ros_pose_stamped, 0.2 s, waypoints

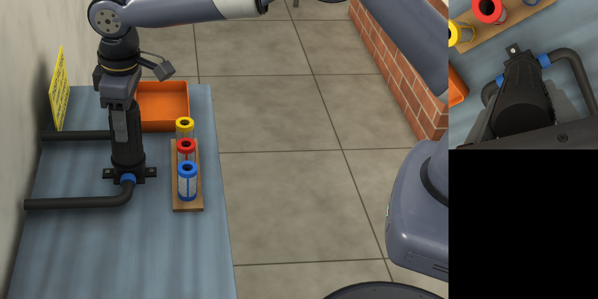R 658 164 944, 0 0 -100, -30 95 0, 54. Camera 213 832 1569, 27 -71 -65, -92 -39 4
pose: {position: {x: 0.6580, y: 0.1641, z: 0.9437}, orientation: {x: 0.154, y: -0.988, z: -0.002, w: 0.001}}
gripper: {position: 0.0543}

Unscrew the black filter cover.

pose: {position: {x: 0.6589, y: 0.1642, z: 0.9434}, orientation: {x: 0.385, y: -0.923, z: 0.004, w: -0.001}}
gripper: {position: 0.0449}
